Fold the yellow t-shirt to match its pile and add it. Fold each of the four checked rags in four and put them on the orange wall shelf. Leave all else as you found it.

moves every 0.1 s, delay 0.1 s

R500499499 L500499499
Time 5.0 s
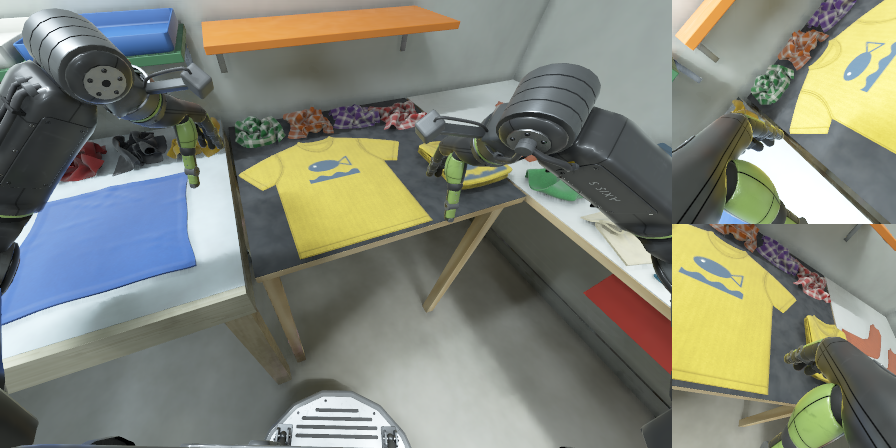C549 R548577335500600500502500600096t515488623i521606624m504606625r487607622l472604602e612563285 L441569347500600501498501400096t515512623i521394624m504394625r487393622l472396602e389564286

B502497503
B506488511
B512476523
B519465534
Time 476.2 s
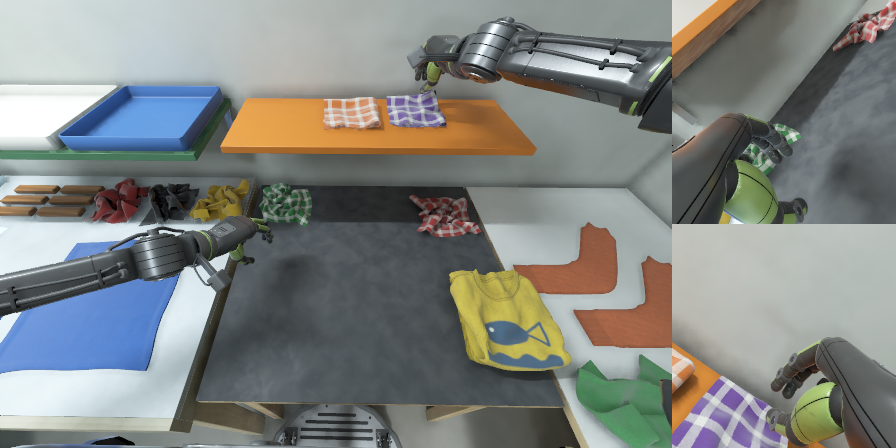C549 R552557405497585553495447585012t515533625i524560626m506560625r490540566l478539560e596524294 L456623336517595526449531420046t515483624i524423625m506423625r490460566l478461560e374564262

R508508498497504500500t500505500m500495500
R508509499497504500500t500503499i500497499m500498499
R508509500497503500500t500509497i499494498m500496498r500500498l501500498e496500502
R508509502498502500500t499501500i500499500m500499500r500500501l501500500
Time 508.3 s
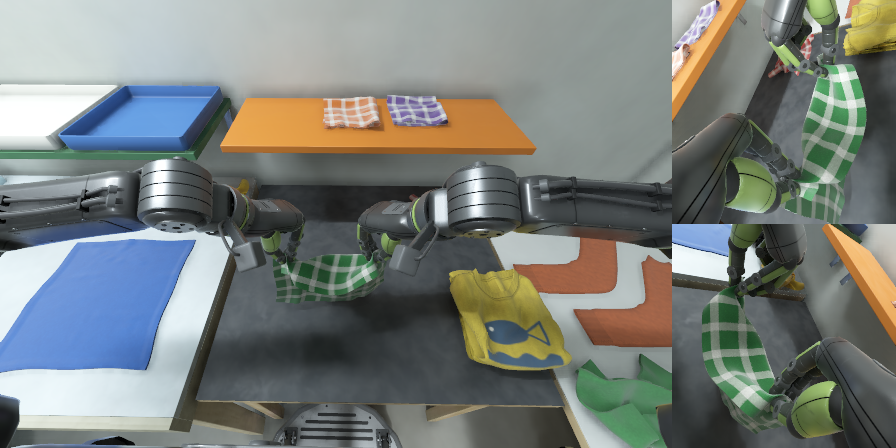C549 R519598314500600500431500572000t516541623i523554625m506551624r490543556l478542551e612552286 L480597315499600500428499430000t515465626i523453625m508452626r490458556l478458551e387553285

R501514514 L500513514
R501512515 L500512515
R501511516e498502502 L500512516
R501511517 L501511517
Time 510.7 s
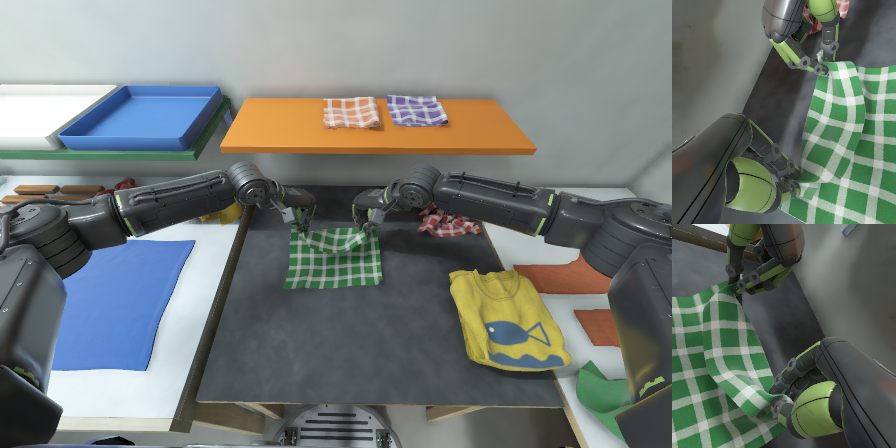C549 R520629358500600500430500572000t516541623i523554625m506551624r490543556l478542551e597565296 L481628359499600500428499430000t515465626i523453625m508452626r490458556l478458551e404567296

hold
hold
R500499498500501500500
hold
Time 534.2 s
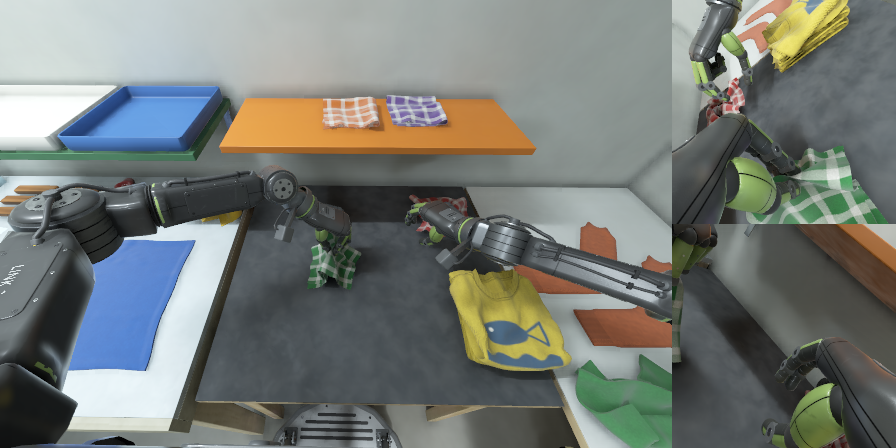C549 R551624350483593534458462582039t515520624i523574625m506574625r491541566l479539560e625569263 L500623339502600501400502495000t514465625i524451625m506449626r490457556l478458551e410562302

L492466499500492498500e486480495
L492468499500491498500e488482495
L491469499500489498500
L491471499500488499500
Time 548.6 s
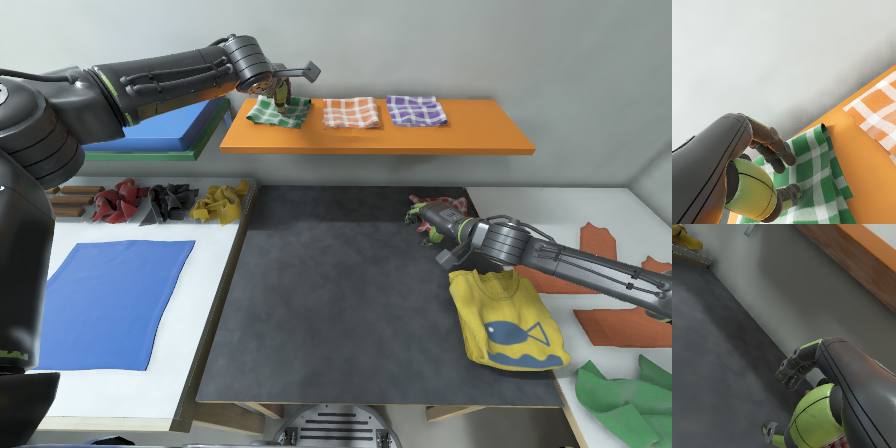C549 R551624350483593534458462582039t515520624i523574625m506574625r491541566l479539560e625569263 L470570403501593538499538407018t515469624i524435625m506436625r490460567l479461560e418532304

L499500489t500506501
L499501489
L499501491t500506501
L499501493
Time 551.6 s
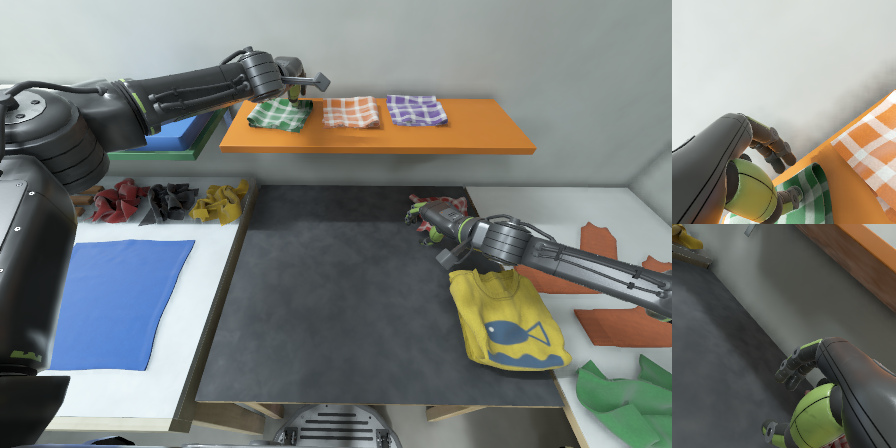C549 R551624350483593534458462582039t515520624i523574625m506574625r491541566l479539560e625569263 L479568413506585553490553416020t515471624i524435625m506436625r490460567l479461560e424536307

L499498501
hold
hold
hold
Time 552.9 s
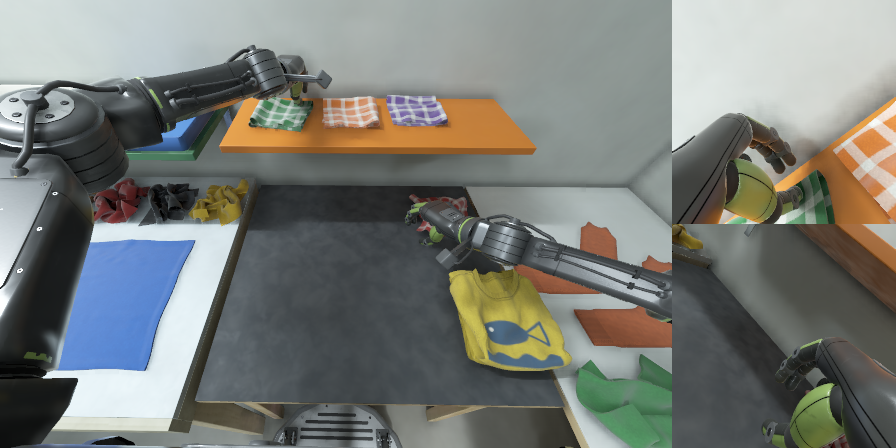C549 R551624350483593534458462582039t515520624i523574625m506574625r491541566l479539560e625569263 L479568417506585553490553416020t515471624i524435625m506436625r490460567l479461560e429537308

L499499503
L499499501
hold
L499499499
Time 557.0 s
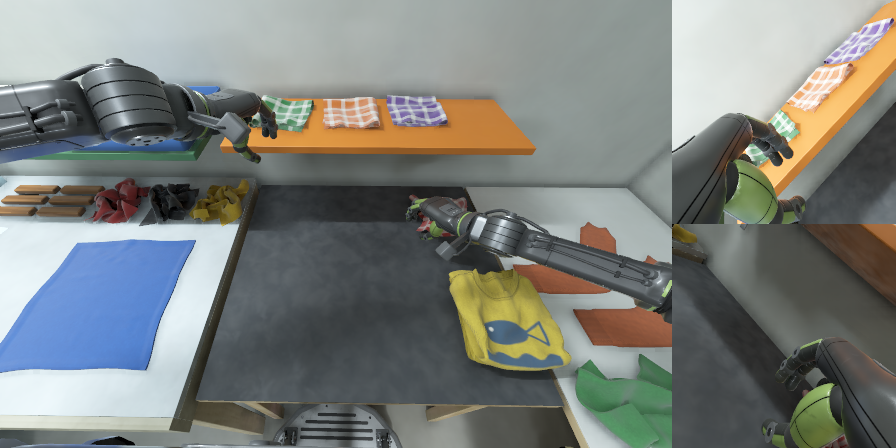C549 R553626357483592534458462582039t515520624i523574625m506574625r491541566l479539560e623570267 L466569350515592535463538416040t515481624i524426625m506426625r490460567l479461560e383531276

R503503513501499501500 L490534485498506500500
R503504512 L489535485498505501500e488515487
R503504511 L490534485499505501500e491512488
R503502510501500500500 L490533485499505501500e490514487
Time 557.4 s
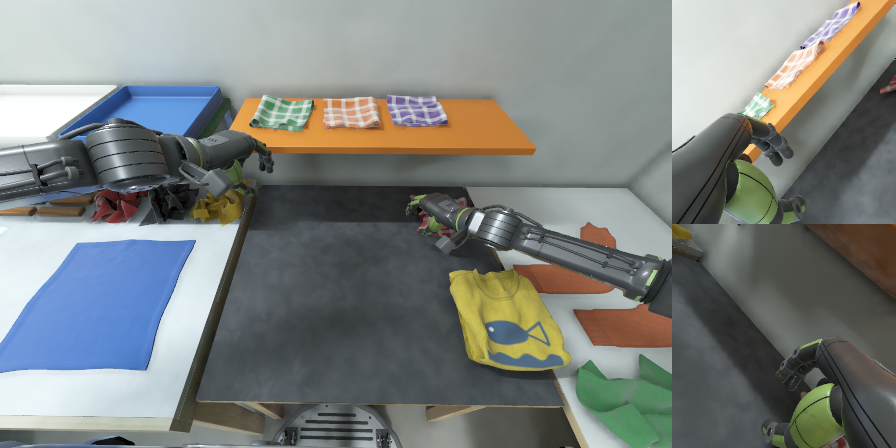C549 R555628363482592535457461582039t515520624i523574625m506574625r491541566l479539560e622570271 L462584344517593532456536418040t515481624i524426625m506426625r490460567l479461560e378538270

R504503509 L490532486498505501500
R504504508501499500500 L490531486498505500500
R504504508 L490530487498505500500
R504503507 L489531487499504501500
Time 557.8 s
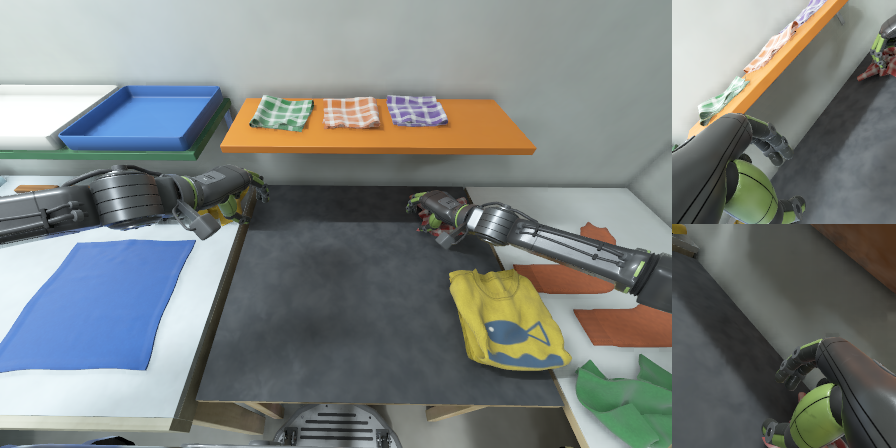C549 R556630367482592535456460581039t515520624i523574625m506574625r491541566l479539560e620570273 L458598338518594528450534421040t515481624i524426625m506426625r490460567l479461560e374544265

R504503507 L489531487499504501500
R505504507501499501500 L489531486499504501500
R505505508 L489530487498504501500
R505506509 L489530486498504501500
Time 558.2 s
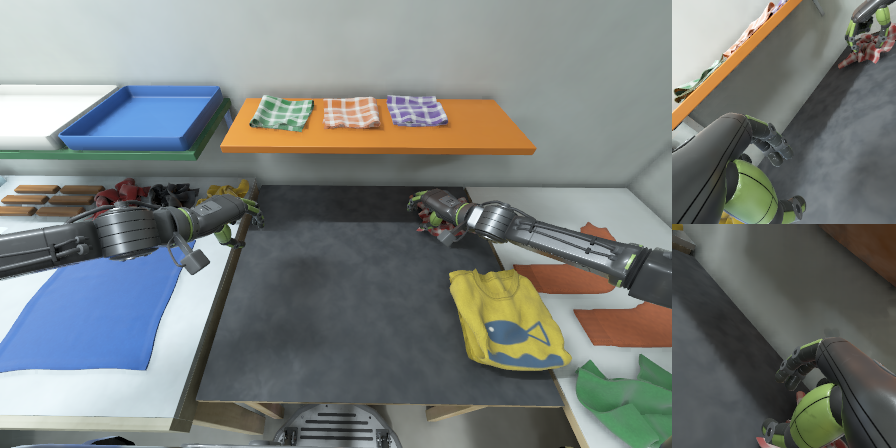C549 R558633371481591536456459580039t515520624i523574625m506574625r491541566l479539560e618569275 L453611333518595525444531423040t515481624i524426625m506426625r490460567l479461560e372550260

R505506510501500500500 L488529485499505501500
R505507510 L487528484500506500500
R505506508501500501500 L490521486500505500500
R503504506 L493515489500504500500
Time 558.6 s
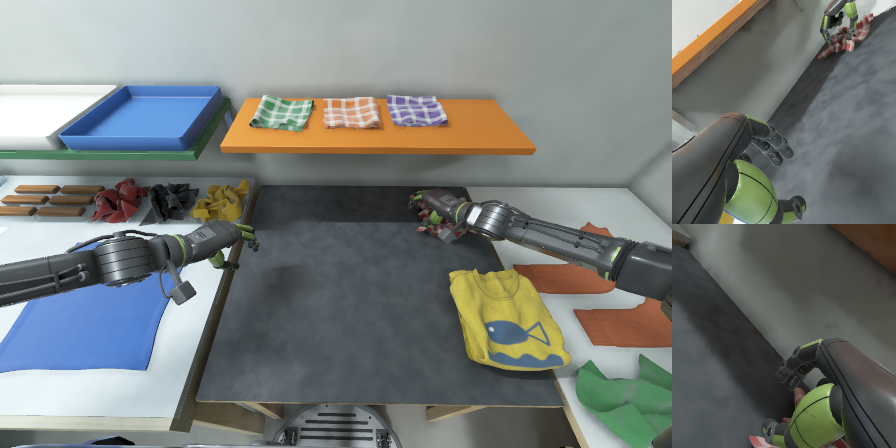C549 R560636375480591537456458580039t515520624i523574625m506574625r491541566l479539560e616570279 L449622327520595524438531427040t515481624i524426625m506426625r490460567l479461560e370553255

R502502503501500500500 L497508494
L499502498
hold
hold
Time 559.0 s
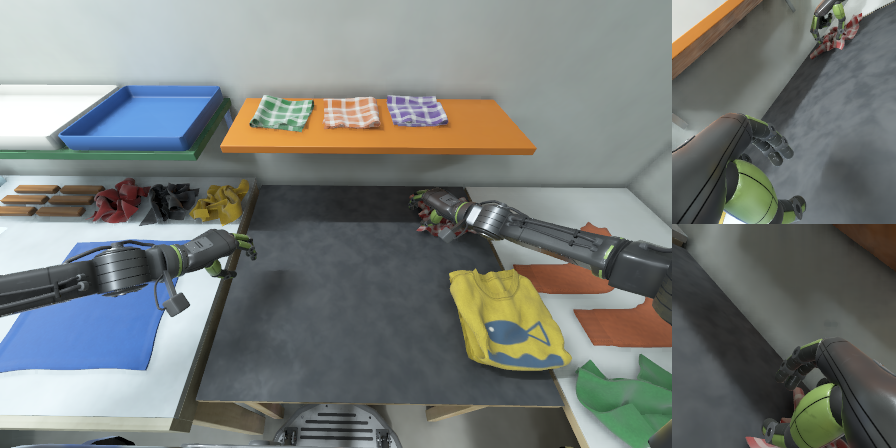C549 R561636376480591537456458579039t515520624i523574625m506574625r491541566l479539560e615570279 L448624326520595523438531428040t515481624i524426625m506426625r490460567l479461560e370553254

hold
hold
R501500498 L501499499
L502498499
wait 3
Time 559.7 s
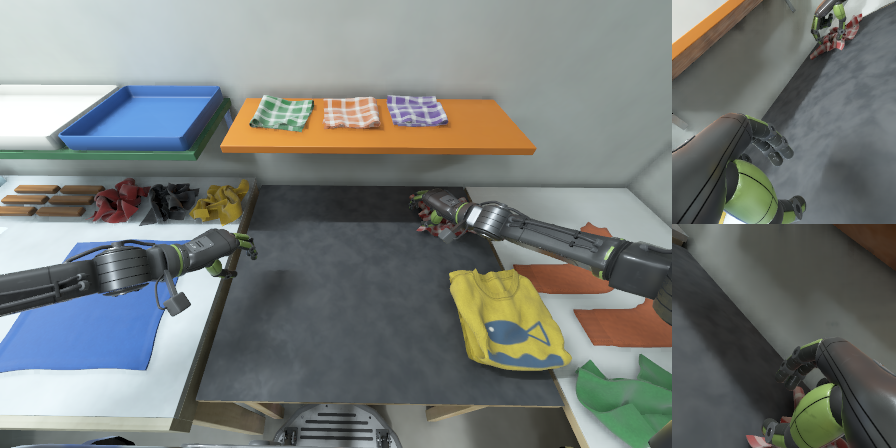C549 R561637376480591537456458579039t515520624i523574625m506574625r491541566l479539560e615570279 L448623326520595523438531428040t515481624i524426625m506426625r490460567l479461560e370553254

R501501500
R501503502
R501505503501500501500
R501506504
R502508502
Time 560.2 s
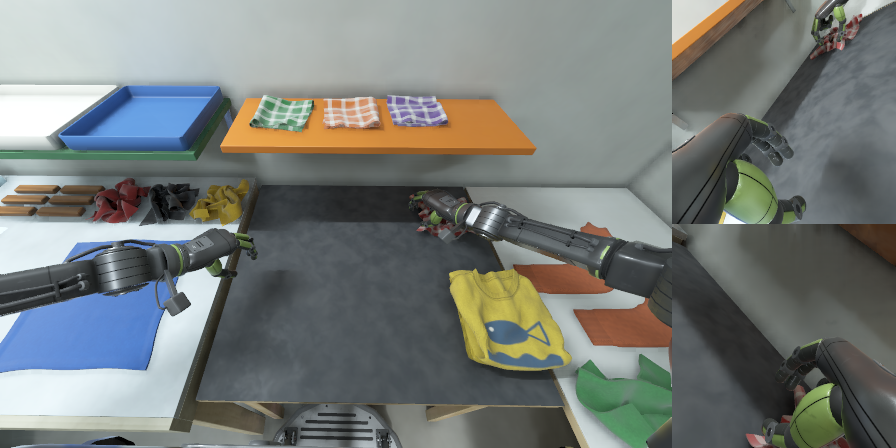C549 R561639377479590538456457579039t515520624i523574625m506574625r491541566l479539560e614572280 L448623326520595523438531428040t515481624i524426625m506426625r490460567l479461560e370553254

R502508501501500500500
R501508500
R500508500
R501506500
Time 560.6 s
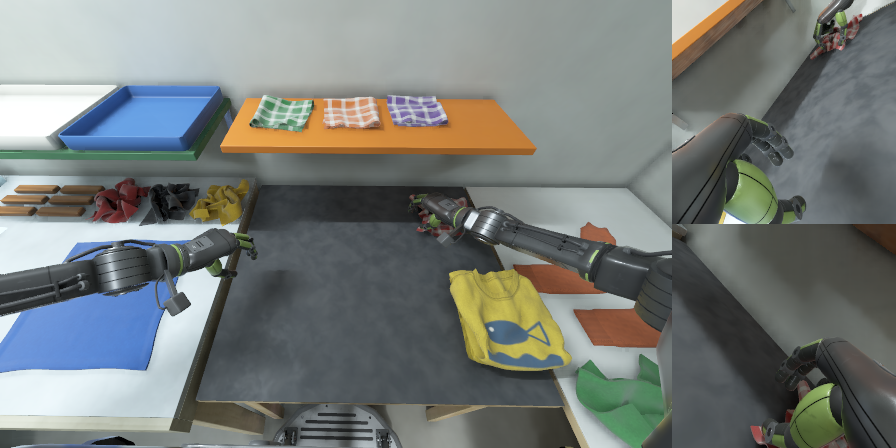C549 R561642378479590538456456579039t515520624i523574625m506574625r491541566l479539560e612575280 L448623326520595523438531428040t515481624i524426625m506426625r490460567l479461560e370553254

R501505499
R500502499
hold
hold
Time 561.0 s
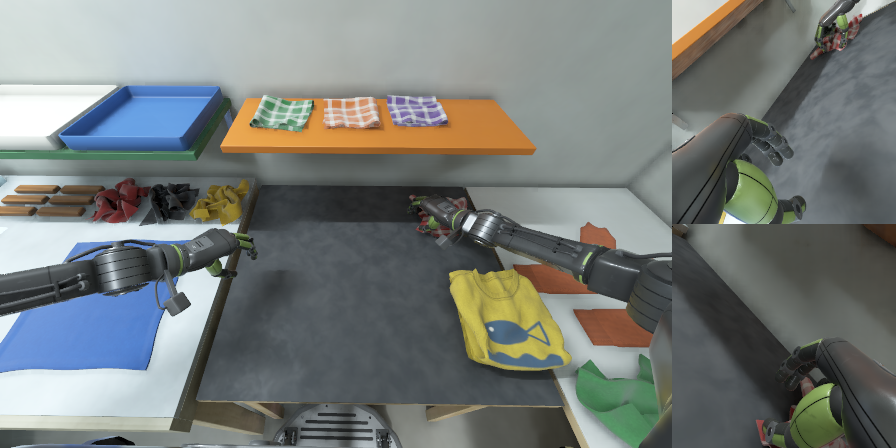C549 R562644378479590538456456579038t515521624i523574625m506574625r491541566l479539560e612576281 L448623326520595523438531428040t515481624i524426625m506426625r490460567l479461560e370553254

R497501499
R492501499t500498501
R486501498499500500500
R482501497t500497501
R480501497499499499500t500496500
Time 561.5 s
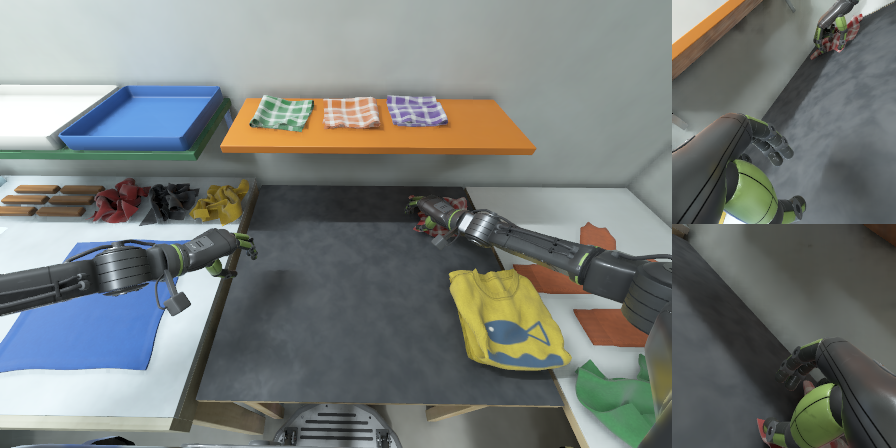C549 R556644378479590538456457579038t514521624i523574625m506574625r491541566l479539560e611578281 L448623326520595523438531428040t515481624i524426625m506426625r490460567l479461560e370553254

R480501497499499499500
R480502496t501495500
R481502495499499500500
R482502495499499499500t502496501
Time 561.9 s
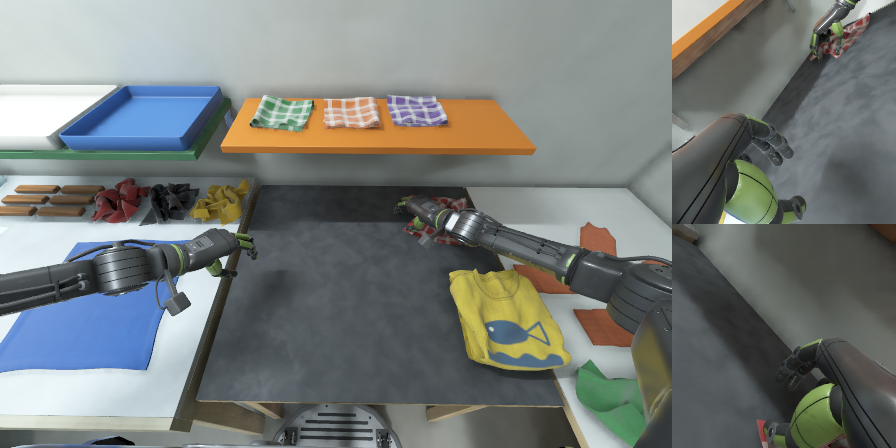C549 R548644377480591536455458579039t514520624i523574625m506574625r491541566l479539560e608581282 L448623326520595523438531428040t515481624i524426625m506426625r490460567l479461560e370553254

R481502496499499499500
R480502495499499500500t503496501e492504505
R481502495499499500500e492504505
R481502495499499500500
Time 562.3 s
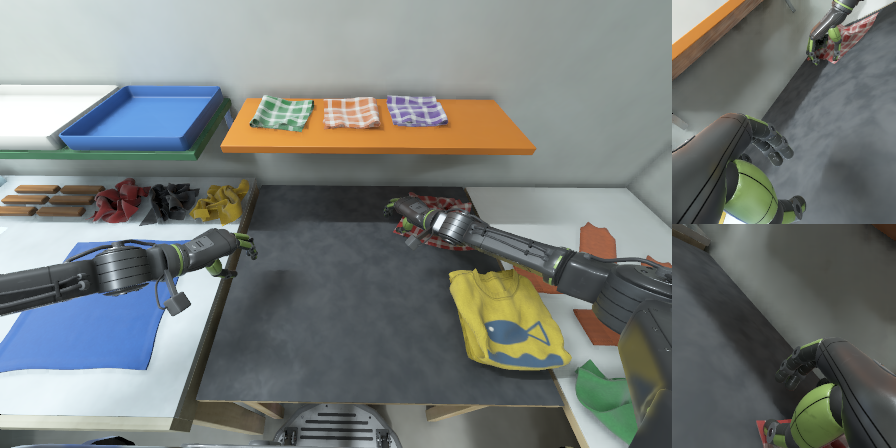C549 R541644376480592535453460579039t515520624i523574625m506574625r491541566l479539560e606582284 L448624326520595523438531428040t515481624i524426625m506426625r490460567l479461560e370553254

R481503494499499500500
R481503493
R481503493499499500500t503496500
R481503493
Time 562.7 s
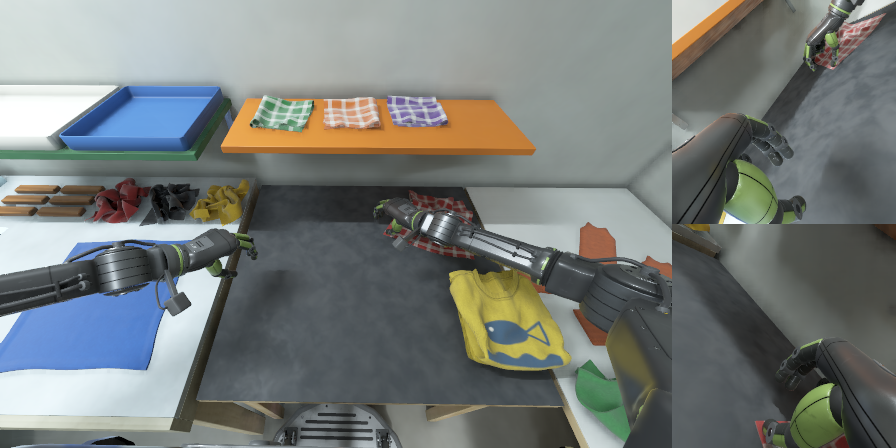C549 R532644374480592533452461579039t515520624i523574625m506574625r491541566l479539560e603585285 L448624326520595523438531428040t515481624i524426625m506426625r490460567l479461560e370553254

R482503493500499500500
R482503492500498500500t502495501
R482502492
R482503492500499499500
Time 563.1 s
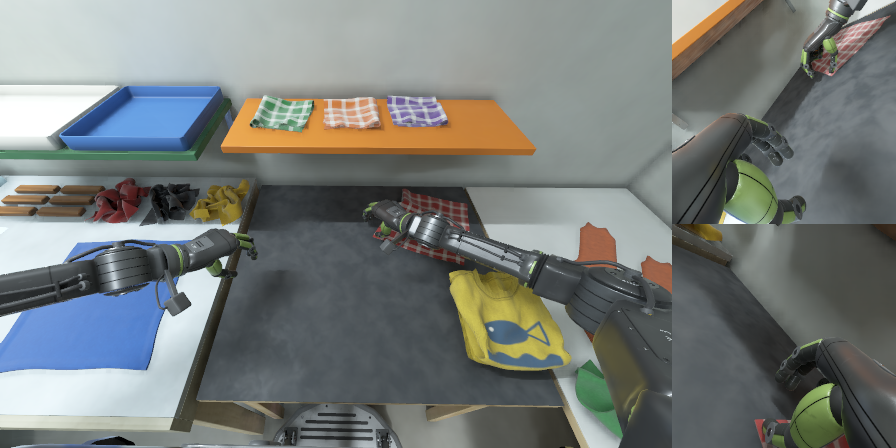C549 R526644371479592533450461578039t515520624i523574625m506574625r491541566l479539560e600587285 L448624326520595523438531428040t515481624i524426625m506426625r490460567l479461560e370553254

R482503491500499500500
R482503490499499500500
R482503490499498500500
R482503490t501495501
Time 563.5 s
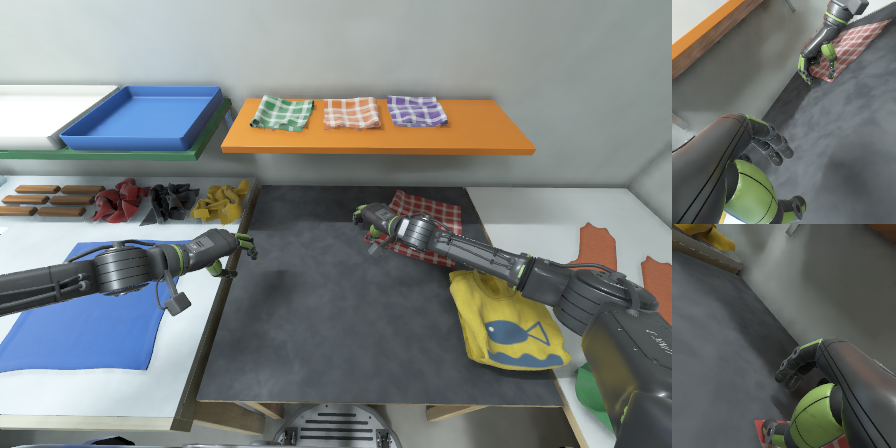C549 R517644368480593532448462577040t515519624i523574625m506574625r491541566l479539560e597590286 L448624326520595523438531428040t515481624i524426625m506426625r490460567l479461560e370553254

R483504490500499500500
R483504490500499500500
R482504490
R483504489499499500500
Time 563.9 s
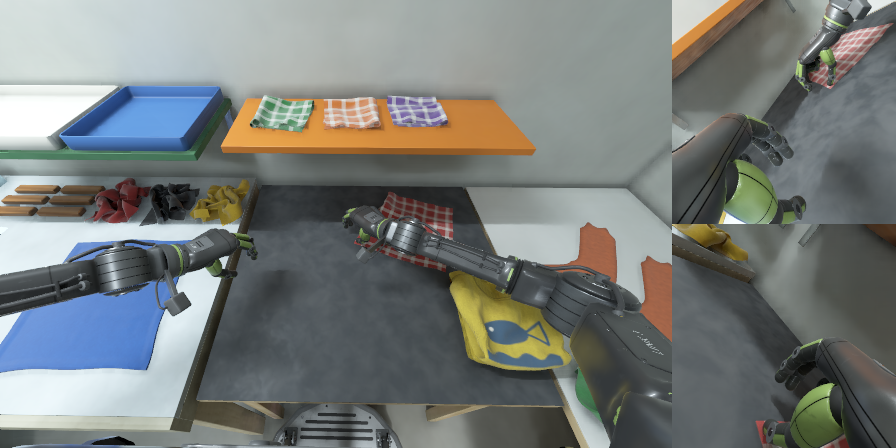C549 R511644365479593531447462576039t514520625i523574625m506574625r491541566l479539560e594593286 L448624326520595523438531428040t515481624i524426625m506426625r490460567l479461560e370553254

R483504489500498500500t503495500e493504502
R483504489500498501500t503494500e493505501
R484504488500498501500
R484504488t504494501
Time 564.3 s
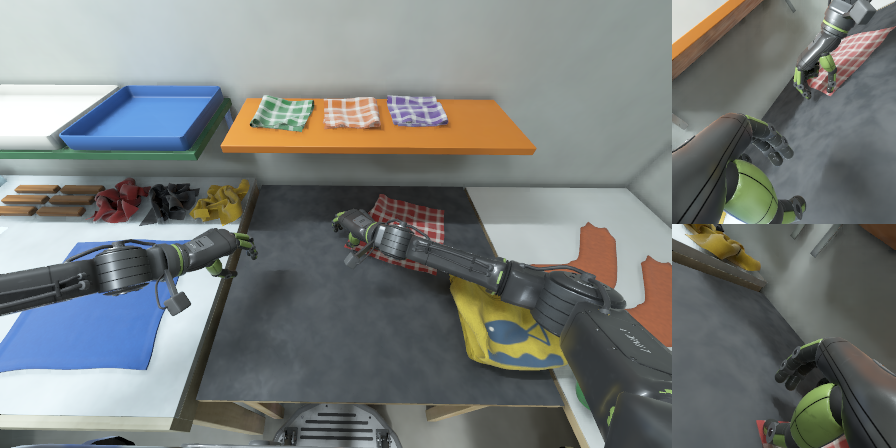C549 R504644361478593531445462575039t514520624i523574625m506574625r491541566l479539560e591594287 L448623326520595523438531428040t515481624i524426625m506426625r490460567l479461560e370553254

R484504487500499500500
R484504487500498500500t504494501
R484504487
R484504487499498500500
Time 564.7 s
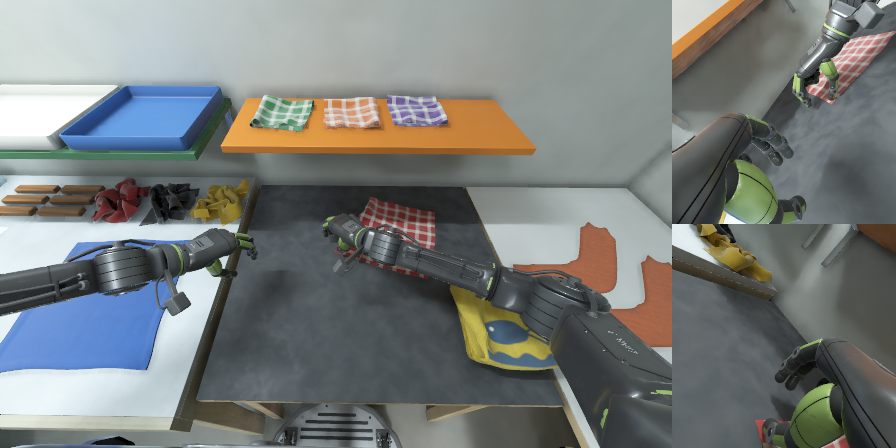C549 R497644357478593530443462573039t515520624i523574625m506574625r491541566l479539560e588597287 L448623326520595523438531428040t515481624i524426625m506426625r490460567l479461560e370553254

R485504486t503493501
R485504486500498500500
R485504486
R486505486500499500500
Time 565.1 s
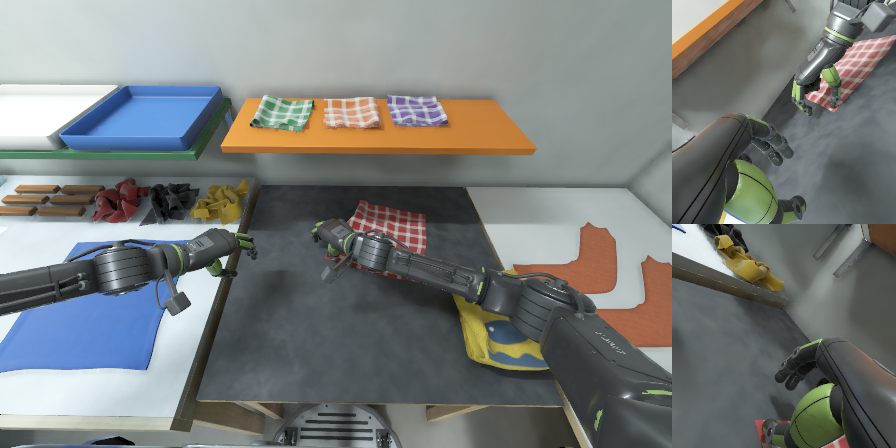C549 R490644352477593529441463572039t515520624i523574625m506574625r491541566l479539560e584599287 L448623326520595523438531428040t515481624i524426625m506426625r490460567l479461560e371553254

R486505485500499501500
R486505485500499501500
R486505485500499500500
R486505484499499500500t503492501
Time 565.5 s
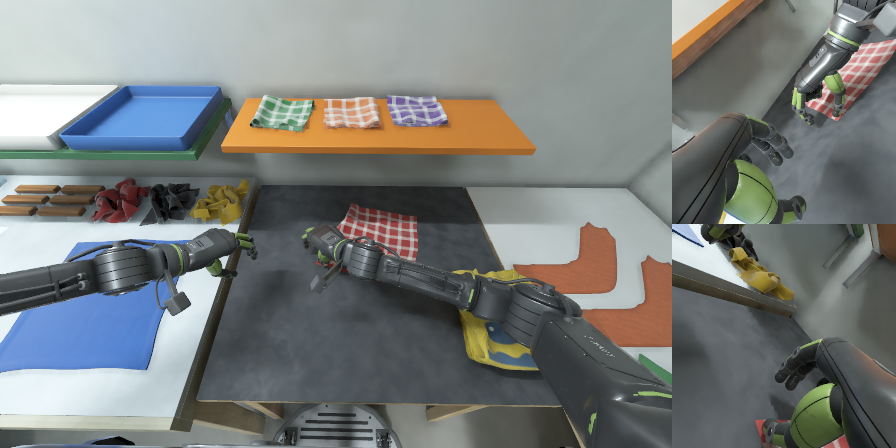C549 R484644347476593529440462571039t515520624i523574625m506574625r491541566l479539560e581602286 L448623326520595523438531428040t515481624i524426625m506426625r490460567l479461560e370553254

R488505484
R490505486500499500500
R493505489e495504498
R497505493
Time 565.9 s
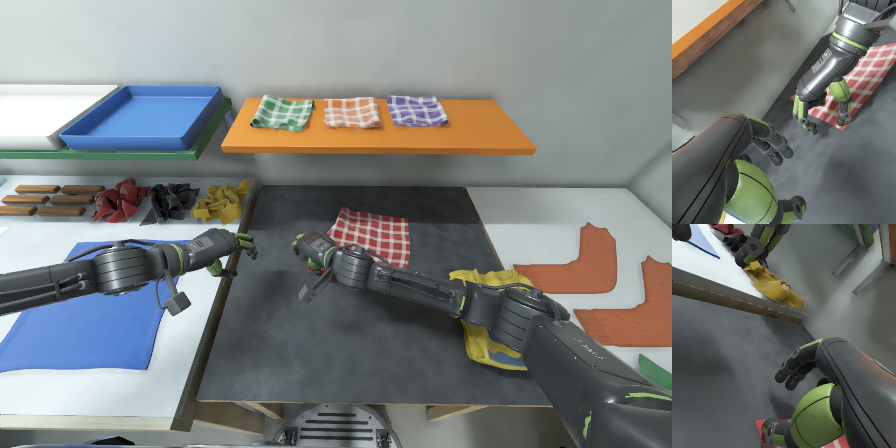C549 R479644342476593529439463570039t515520624i523574625m506574625r491541566l479539560e578603285 L448623326520595523438531428040t515481624i524426625m506426625r490460567l479461560e371553255

Rt503491501
hold
hold
R501498498
R503490498499500500500
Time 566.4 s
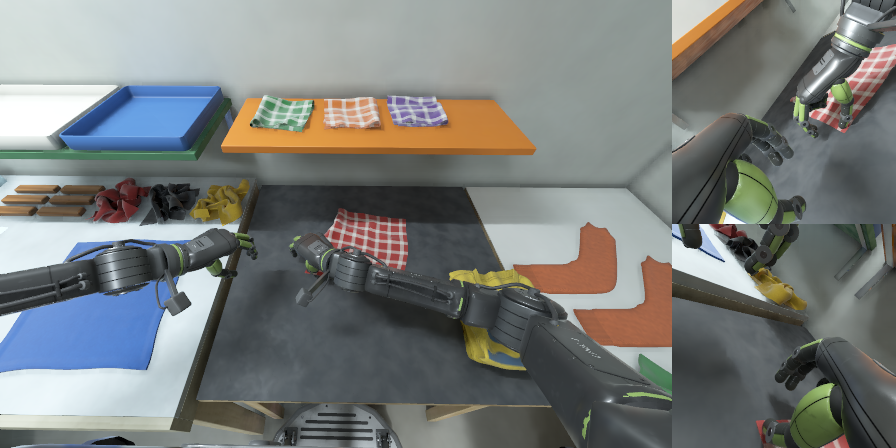C549 R478644341476593529439463570039t515520624i523574625m506574625r491541566l479539560e578603286 L448623326520595523438531428040t515481624i524426625m506426625r490460567l479461560e371553254

R508485498499500499500t502493500 L501500500
R514482498499500499500t499502499 L502500500
R521485497498500499500t498506499 L505500501
R527487497t497507499 L507501502501500500500
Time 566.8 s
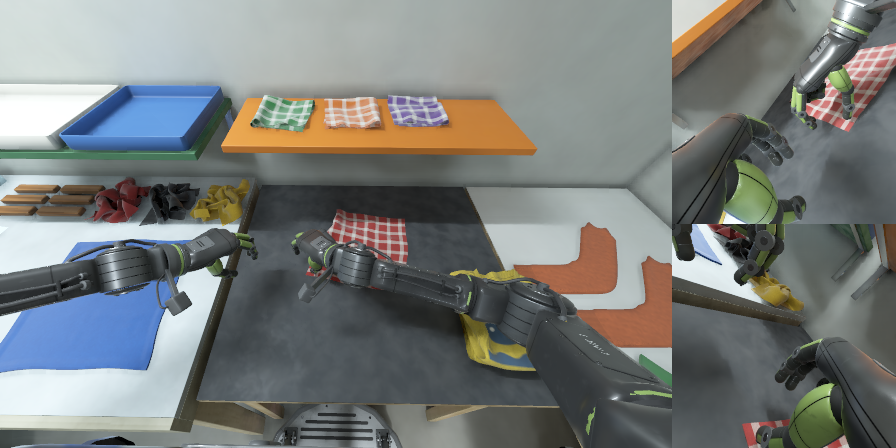C549 R484638340478594526438466571044t517515624i523574625m506574625r491541566l479539560e584599287 L449624327520595523438531428040t515481624i524426625m506426625r490460567l479461560e371554255

R532489496499499499500e529484497 L508502504
R536491496499499499500e532482495 L509502505
R537493495499499499500 L510503506
R536495494498499499500 L512504507501500499500
